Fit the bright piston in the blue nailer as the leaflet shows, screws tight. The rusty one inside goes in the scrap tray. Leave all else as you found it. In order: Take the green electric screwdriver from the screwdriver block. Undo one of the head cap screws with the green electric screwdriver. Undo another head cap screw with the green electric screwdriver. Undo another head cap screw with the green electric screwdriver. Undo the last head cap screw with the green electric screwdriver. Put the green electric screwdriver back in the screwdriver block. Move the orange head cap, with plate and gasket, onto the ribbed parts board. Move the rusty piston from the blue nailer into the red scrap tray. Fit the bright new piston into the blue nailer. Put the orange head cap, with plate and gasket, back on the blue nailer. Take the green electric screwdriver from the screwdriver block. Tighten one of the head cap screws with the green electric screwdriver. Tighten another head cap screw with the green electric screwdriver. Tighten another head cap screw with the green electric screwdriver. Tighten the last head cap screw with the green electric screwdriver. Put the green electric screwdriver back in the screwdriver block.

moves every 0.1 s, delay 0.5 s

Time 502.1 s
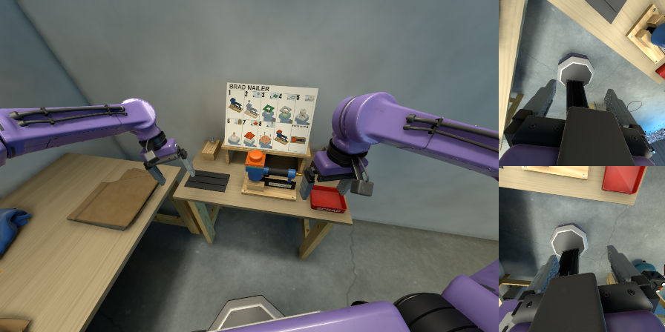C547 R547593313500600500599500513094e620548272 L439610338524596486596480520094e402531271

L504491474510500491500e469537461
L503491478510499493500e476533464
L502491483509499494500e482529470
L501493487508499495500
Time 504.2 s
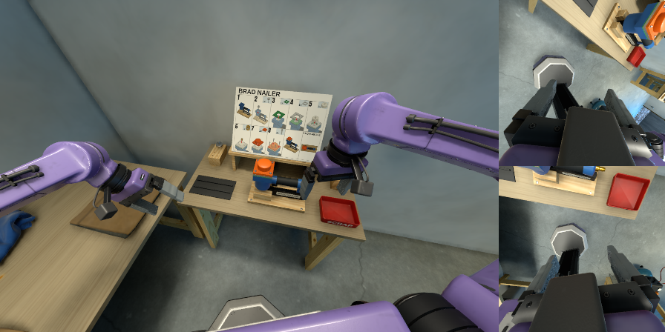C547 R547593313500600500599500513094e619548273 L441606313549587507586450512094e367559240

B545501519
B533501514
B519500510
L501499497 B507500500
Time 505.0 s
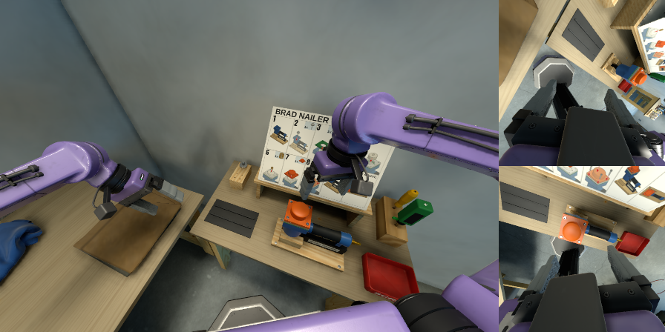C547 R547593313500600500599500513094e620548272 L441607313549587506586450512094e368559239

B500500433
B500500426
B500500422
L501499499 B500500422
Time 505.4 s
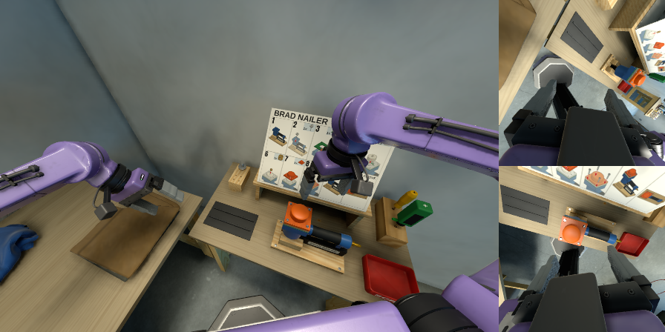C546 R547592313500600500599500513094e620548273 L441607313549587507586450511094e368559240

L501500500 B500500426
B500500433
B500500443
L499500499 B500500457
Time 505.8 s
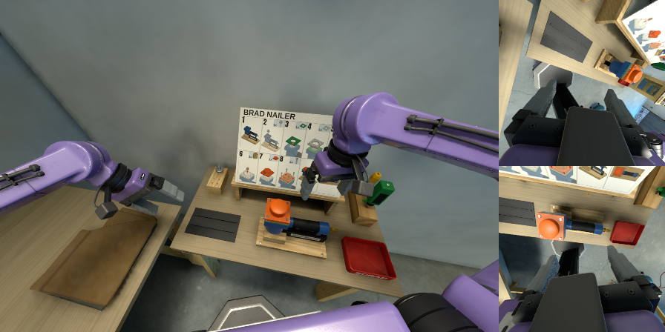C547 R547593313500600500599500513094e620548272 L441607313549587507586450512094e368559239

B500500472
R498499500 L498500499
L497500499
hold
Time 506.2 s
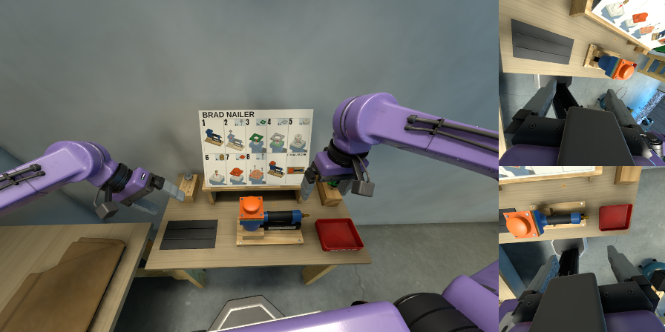C547 R547593313500600500599500513094e620548272 L441607313549587507586450512094e367559240

hold
hold
hold
L501500500
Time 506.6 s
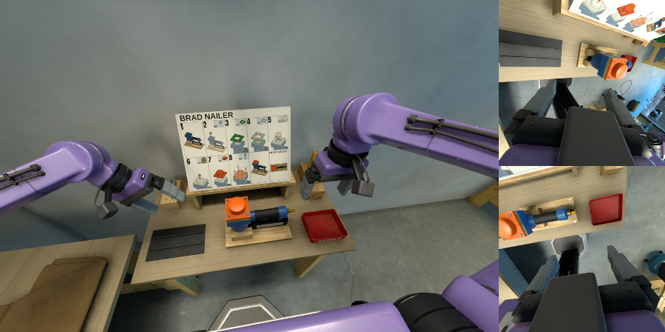C547 R547593313500600500599500513094e620548272 L441607313549587507586451512094e367559240

hold
hold
R503502505500496500481
R506504512500492500500
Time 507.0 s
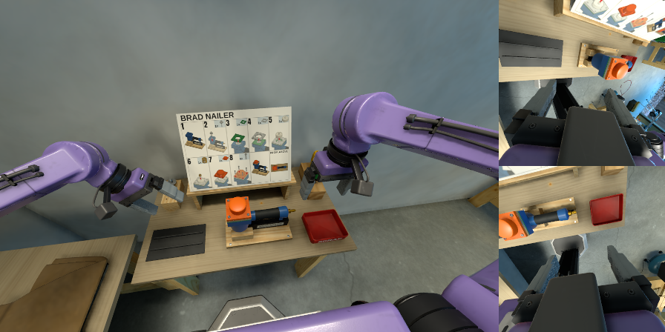C547 R547593313500600500599500513094e620548272 L441607313549587507586450512094e367559239

R511508521500486500500
R514511528500482500500
R517513533500479500500
R518513536500477500500
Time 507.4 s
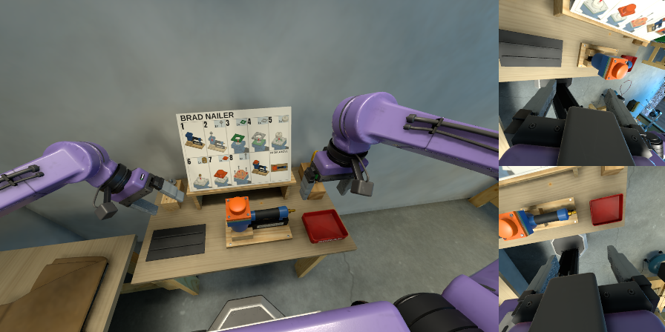C547 R547593313500600500599500513094e620548272 L441607313549587507586450512094e368559239

R519514537500476500500
R519514537501476500500
R519514537501476500500
R519513537501476500500
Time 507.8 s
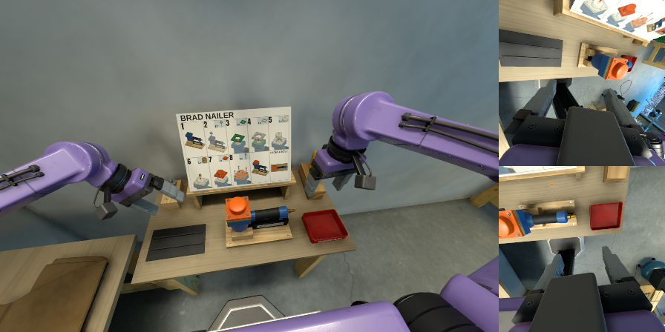C547 R549594318500600500597500525075e620550274 L441607313549587507586450512094e367559240

R518513537501476500500
R518514537501476499500e495510514
R518514537501476499500
R519514537501476500500
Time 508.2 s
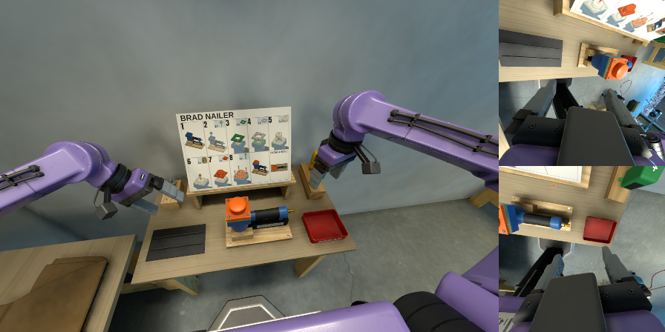C547 R555599330500600499587501549075e620553277 L441607313549587507586450512094e367559239

R519514537500476500500
R519514537500476500500
R518514537501476500500
R518513537501476500500 L499500500
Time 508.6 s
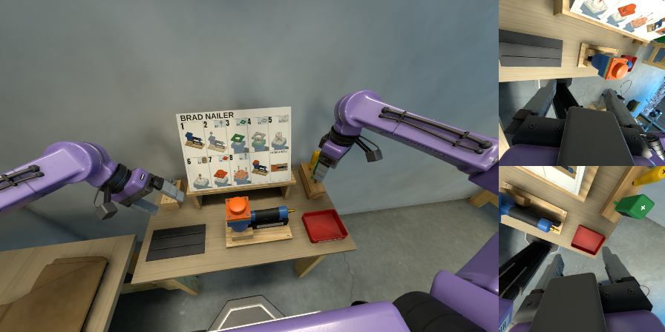C547 R561603341500600500571501570075e618555280 L441607313549587507586450512094e367559239

R518513537501476500500
R518513536501476500500
R518513536501476500500
R516512534501478500500
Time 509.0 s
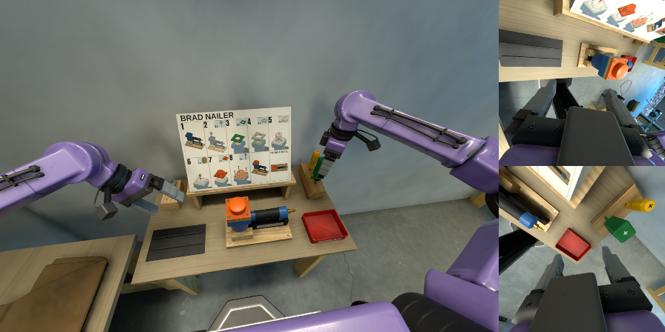C547 R568609355500600499547501588075e615558287 L441607313549587507586450512094e367559239

R513510528501482500500
R510508521501486500500e490509512
R506504513
hold
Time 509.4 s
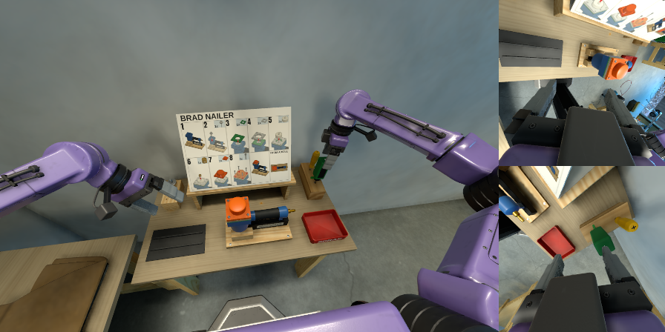C547 R574613366500600499522501597075e611560292 L441607313549587507586450512094e367559239

hold
hold
hold
hold
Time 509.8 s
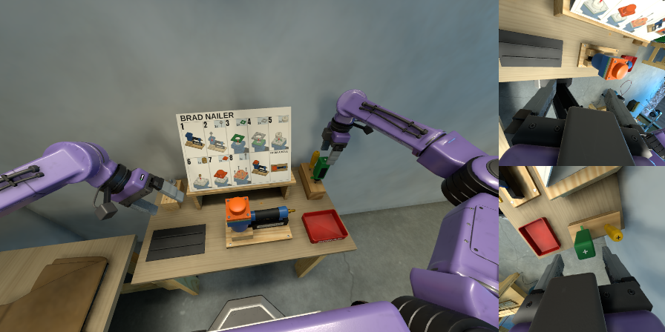C547 R578616374500600499504501600075e607562296 L441607313549587507586450512094e367559239

hold
R499507498500497500500
R499516497500494500500
R499530497500494499500
R499540498
R500547499
R500548499500499500500
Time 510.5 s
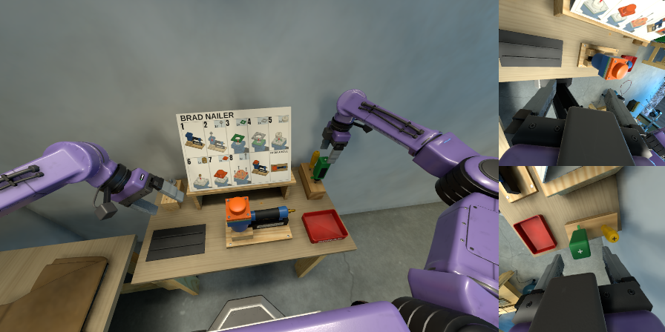C547 R579616376500600500500500600075e607563297 L441607313549587507586450512094e367559239

R500542500e500517502
R500532500
R500520500
hold
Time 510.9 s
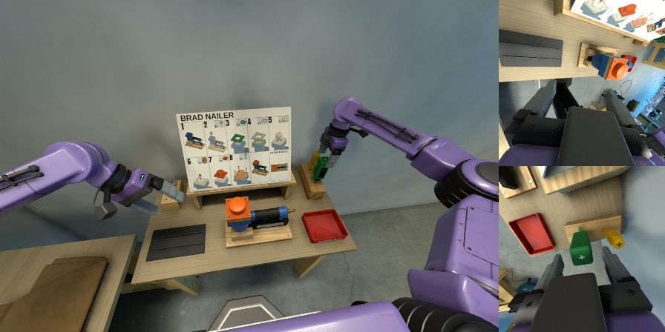C547 R578624375500600500495500600075e607565297 L441607313549587507586450512094e367559239

hold
hold
hold
R500500500500500500460
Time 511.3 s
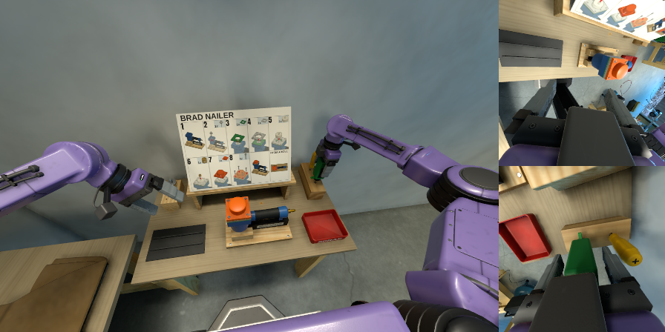C547 R578638375501600500494500600075e607570298 L441607313549587507586450512094e367559239

R500500500500500500460
R500500500500500500460
R500499500500500500490
R500499500500500500490
R500499500500500500490
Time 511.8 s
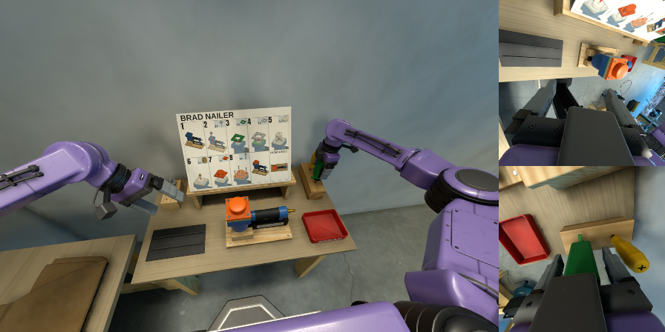C547 R578640375501600500494500600075e607571298 L441607313549587507586450512094e367559239

R500494500
R500483500
R500468500
R499454499
R498445498501502500500
R495444497500506500500e500482496
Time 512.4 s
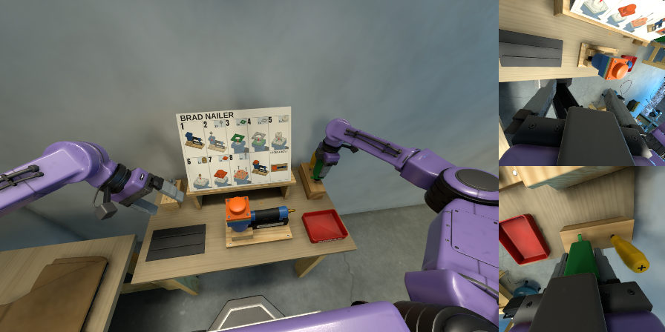C547 R578640375500600500494500600047e607571298 L441607313549587507586450512094e367559239

R492449495500512500500
R487458492500518500500
R481465488500522500500
R476470485500524500500
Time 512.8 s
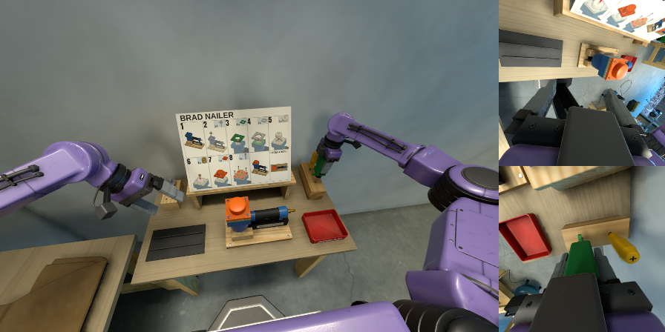C547 R578631375500600500494500600046e607567297 L441607313549587507586450512094e367559239

R470472481500525500500
R466474479500525500500
R461475476500525500500
R457476475499524501500e493482499
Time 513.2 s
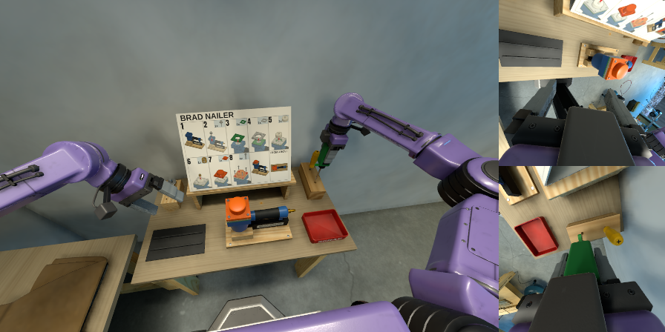C547 R576615374500600500508500600046e607561295 L441607313549587507586450512094e367559239

R453477473499524501500e491481500
R450478471499524501500e488480501
R447478470500525500500e485476501
R445479468500525500500e482474501
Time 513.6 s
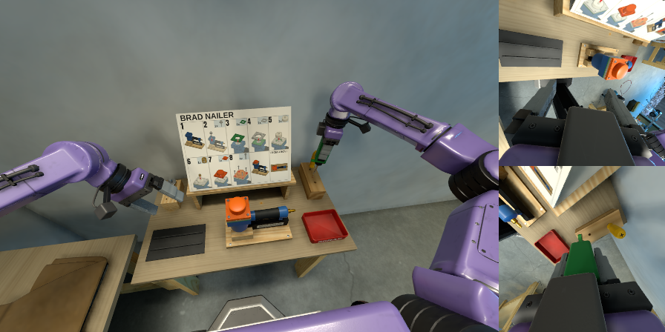C547 R566607368501600501534499594046e607555294 L441607313549587507586450512094e367559239

R443479467500525500500e477472502
R441480467500525500500e474471501
R440480467500525500500e470470501
R439480467500525500500
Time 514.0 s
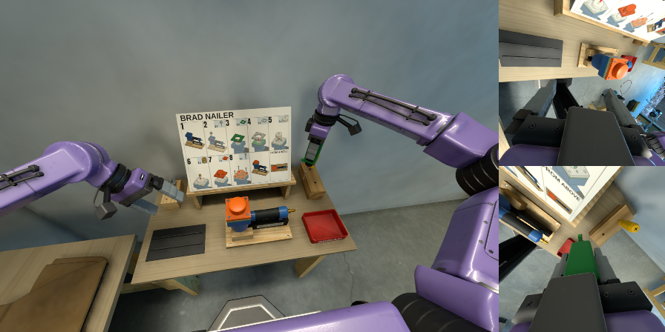C547 R554601361500600500555500583046e604551294 L441607313549587507586450512094e367559239

R439480467500525501500
R439480467500524501500
R440480469500524501500e458472496
R442480471500524500500e456475495
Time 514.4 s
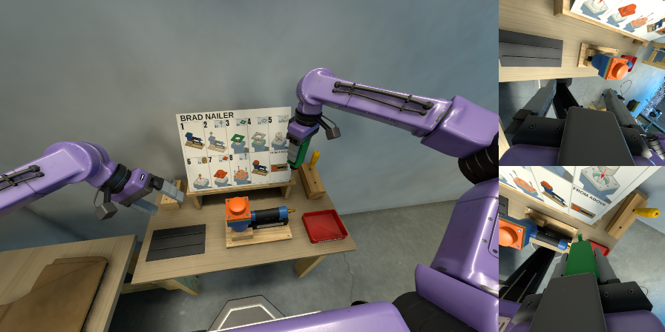C547 R534594349501600500578499563046e596540295 L441607313549587507586450512094e367559239

R449482475500521500500
R459485481500517500500
R472490487500511501500
R485494493
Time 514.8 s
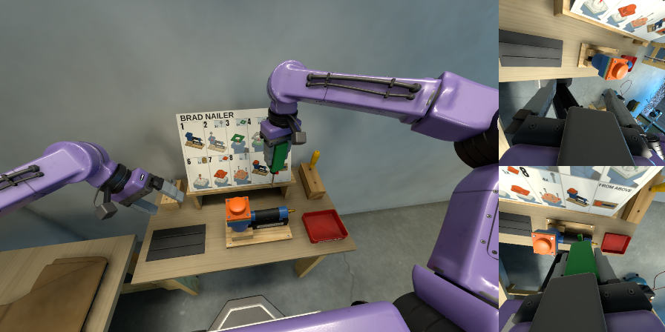C547 R517588340501600500591499542046e587532294 L441607313549587507586450512094e367559239

R495497497
hold
hold
hold
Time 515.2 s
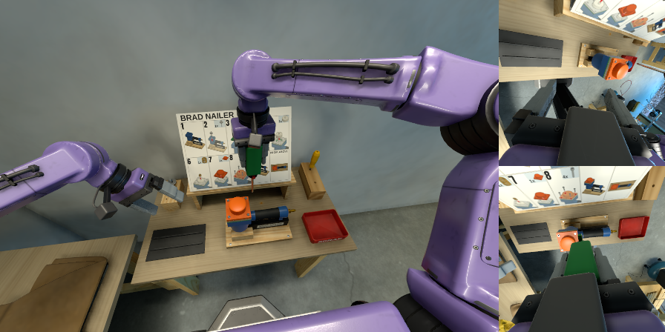C547 R499582332501600500598499517046e572523292 L441607313549587507586450512094e368559239

hold
hold
hold
hold
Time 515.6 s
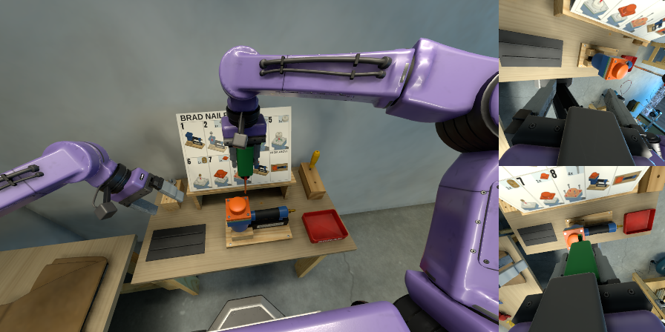C547 R496582330500600500599500514046e570523292 L441607313549587507586450512094e367559239

R500507500500501500500
R500515500
R500520500
R500520500
R501517500
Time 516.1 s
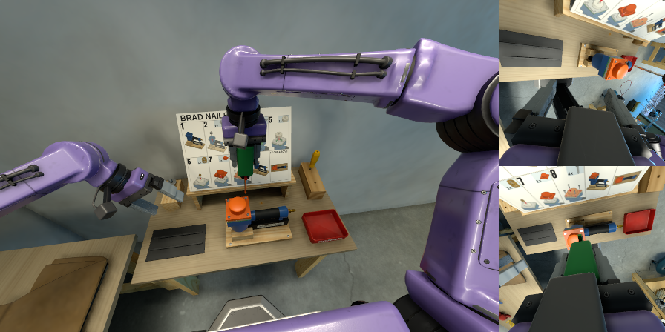C547 R496582330500600500599500514046e570523292 L441607313549587507586450512094e367559239

R500514500e502506506
hold
R500505499
hold
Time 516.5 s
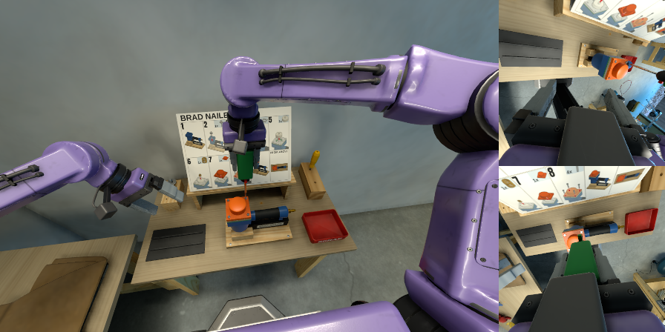C547 R496586330500600500599500513046e570523292 L441607313549587507586450512094e367559239

hold
hold
R500505500
R500506500
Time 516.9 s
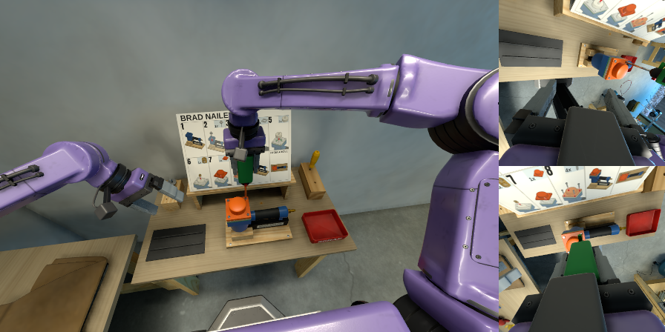C547 R496590331500600501599500513046e571525294 L441607313549587507586450512094e367559240

R500507500
R500508500
L500500501
R500509500
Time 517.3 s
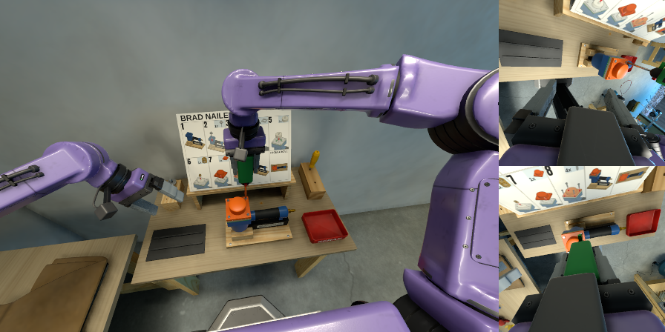C547 R496590331500600501599500513046e571525294 L441607313549587507586450512094e367559240

hold
hold
R500509500
hold
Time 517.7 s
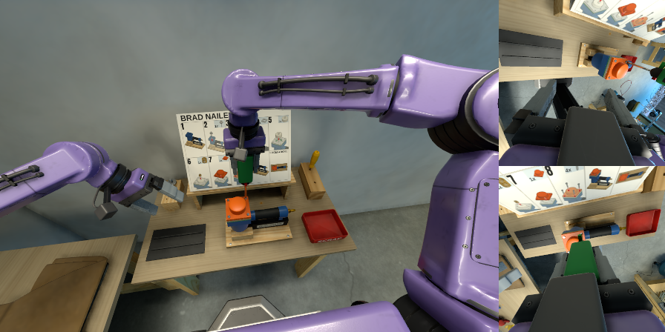C547 R496590331500600501599500513046e571525295 L441607313549587507586450511094e367559240

R500508500
hold
hold
R501509500
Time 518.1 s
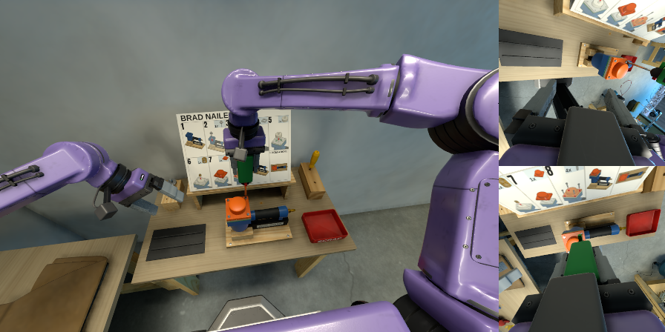C546 R496589331500600501599500513046e571525295 L441607313549587507586450511094e367559240

hold
hold
R500509501
R500509501
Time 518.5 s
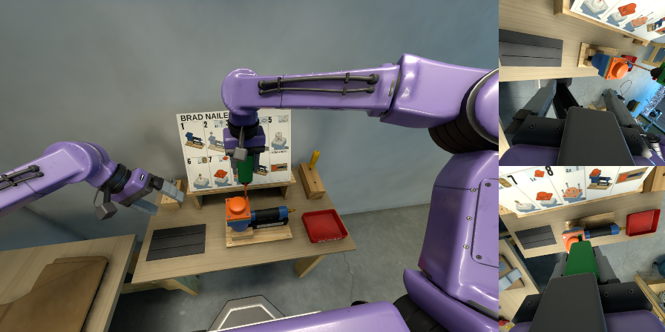C547 R496589331500600501599500513046e571525294 L441607313549587507586450511094e367559240

hold
R500509500
hold
R500509500
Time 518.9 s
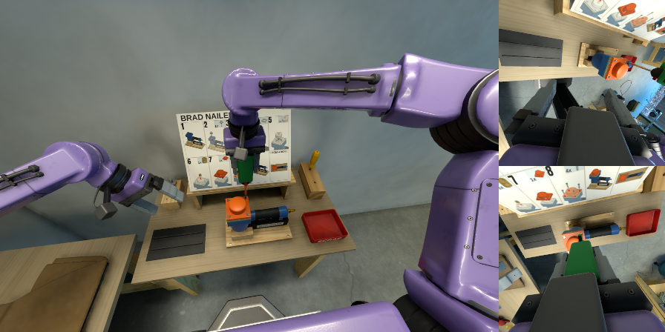C546 R496589331500600502599500513046e571525294 L441606313549587507586450511094e367559240

hold
hold
hold
R501499500
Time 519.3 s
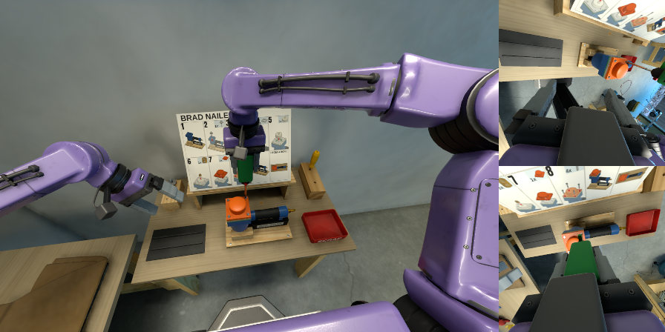C546 R496589331500600501599500513046e571525294 L441607313549587507586450511094e367559240

R499490500
R493482499
R483475498
R469479494e472494499
